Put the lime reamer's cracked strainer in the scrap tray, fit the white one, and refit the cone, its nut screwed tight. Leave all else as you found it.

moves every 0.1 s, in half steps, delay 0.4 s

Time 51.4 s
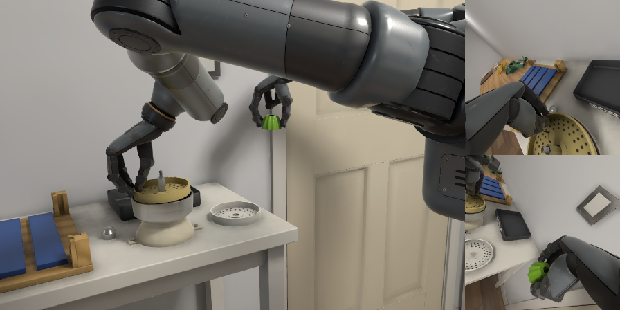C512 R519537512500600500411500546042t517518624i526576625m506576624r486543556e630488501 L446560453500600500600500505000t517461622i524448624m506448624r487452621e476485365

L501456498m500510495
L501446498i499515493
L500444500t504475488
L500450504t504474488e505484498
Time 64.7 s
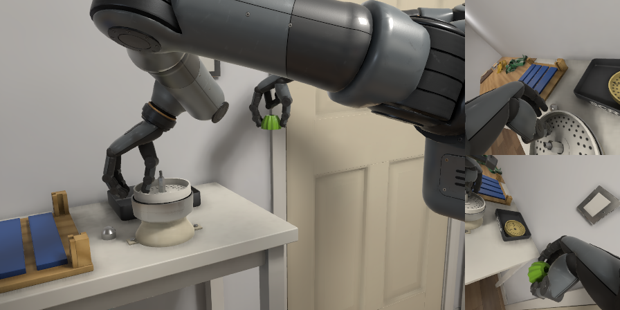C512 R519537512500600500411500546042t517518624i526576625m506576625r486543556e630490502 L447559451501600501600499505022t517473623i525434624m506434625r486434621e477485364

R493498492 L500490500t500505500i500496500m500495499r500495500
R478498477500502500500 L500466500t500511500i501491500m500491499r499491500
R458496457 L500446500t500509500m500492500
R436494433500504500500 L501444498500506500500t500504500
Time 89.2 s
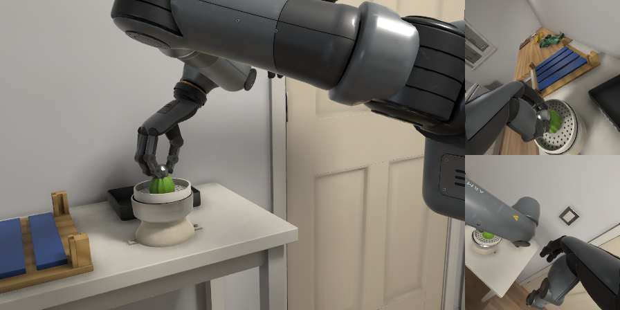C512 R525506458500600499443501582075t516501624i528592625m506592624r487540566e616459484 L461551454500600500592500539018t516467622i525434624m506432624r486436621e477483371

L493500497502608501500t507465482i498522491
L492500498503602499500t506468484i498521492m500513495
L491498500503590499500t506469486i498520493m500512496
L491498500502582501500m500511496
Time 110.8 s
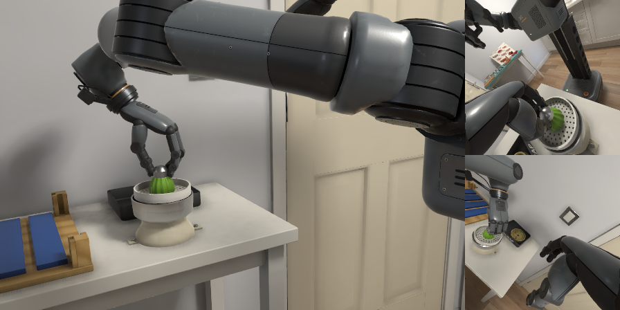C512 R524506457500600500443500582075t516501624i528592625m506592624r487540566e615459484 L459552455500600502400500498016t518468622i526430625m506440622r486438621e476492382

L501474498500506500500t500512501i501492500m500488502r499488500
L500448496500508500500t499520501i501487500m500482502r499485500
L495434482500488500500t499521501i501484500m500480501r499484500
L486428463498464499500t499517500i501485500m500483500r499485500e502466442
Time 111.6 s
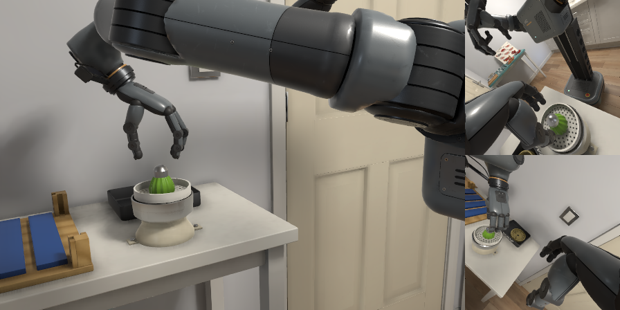C512 R525506458500600499443501582075t516501624i528592625m506592624r487540566e615459484 L458539451500600501401500487063t517493623i528410625m506415624r484416622e476487376

L472478432500454500500
L482486457498470499500
L491494481498486499500
R501500503
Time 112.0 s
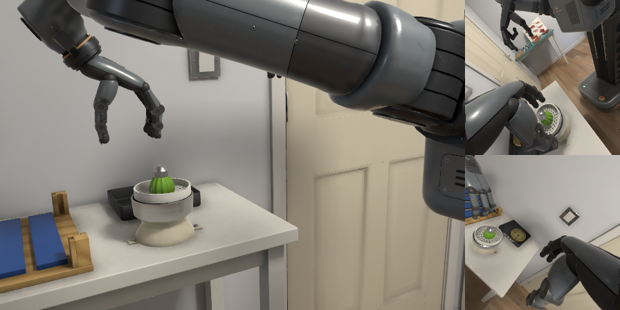C512 R524506457500600500443500582075t516501624i528592625m506592624r487540566e615459484 L448528428499600500421500438070t517497623i528410625m506411624r484410621e480483350

hold
hold
L501500498500500500500
hold
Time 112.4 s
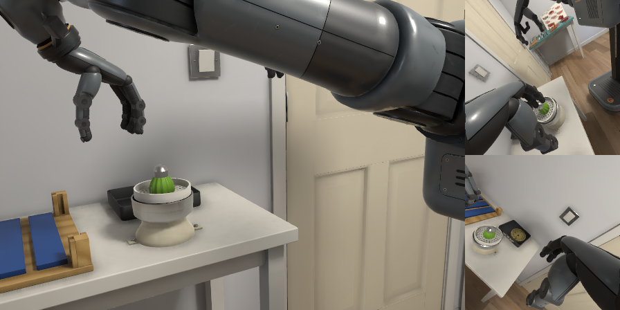C512 R525506458500600500443500582075t516501624i528592625m506592624r487540566e615459484 L446527425500600500427500431070t517497623i528410625m506410624r484410621e482483343

hold
hold
hold
R500500500
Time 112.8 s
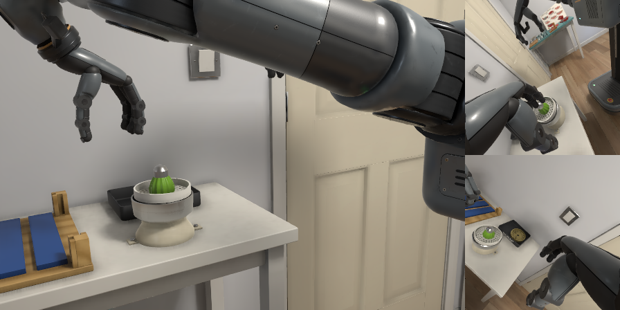C512 R525506457500600500443500582075t516501624i528592625m506592624r487540566e616459484 L446527425500600500427500431070t517497623i528410625m506410624r484410621e482483343

hold
hold
hold
hold
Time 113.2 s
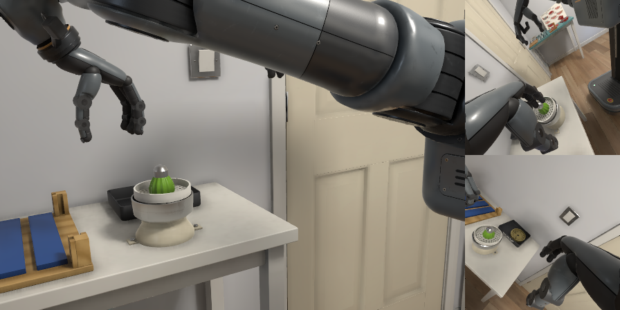C512 R525506458500600500443500582075t516501624i528592625m506592624r487540566e616459484 L446527425500600500427500431070t517497623i528410625m506410624r484410621e482483343

hold
hold
hold
hold
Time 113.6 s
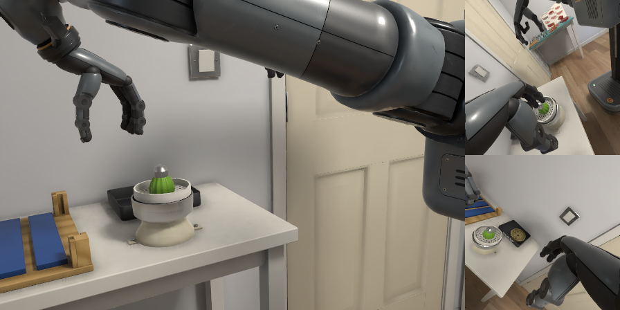C512 R525506458500600500443500582075t516501624i528592625m506592624r487540566e615459484 L446527425500600500427500431070t517497623i528410625m506410624r484410621e482483343

done
